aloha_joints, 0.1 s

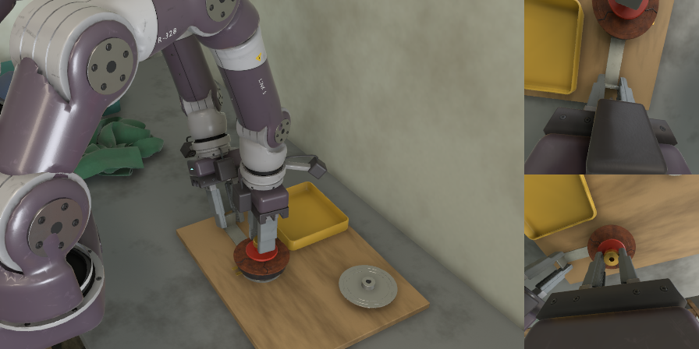R joints -22 36 36 86 0 22 -151, 423 -45 81, 0 0 -100, -13 -99 0, 27. L joints -1 39 52 72 61 32 -147, 426 76 35, -2 -47 -88, -100 2 1, 26. Torso joints 793. Base. Camera 17 -720 786, 42 69 -59, 86 -51 1
[-0.023, 0.675, 0.915, 1.262, 1.071, 0.563, -2.566, 0.27, -0.376, 0.624, 0.622, 1.507, 0.000, 0.388, -2.632, 0.29, 0.793, 0.000, 0.000, 0.000]

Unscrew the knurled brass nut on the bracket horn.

[-0.023, 0.677, 0.911, 1.263, 1.065, 0.564, -2.559, 0.00, -0.375, 0.619, 0.627, 1.511, 0.006, 0.377, -2.918, 0.00, 0.793, 0.000, 0.000, 0.000]
